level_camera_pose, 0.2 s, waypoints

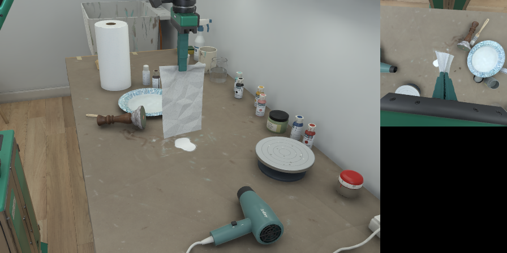R -11 371 976, 0 100 -1, -27 1 96, 2. Camera 1400, 2 51 86, 100 -4 0
R497593494500600499473501596002

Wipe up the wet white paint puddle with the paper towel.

R500593503500600500488500599000
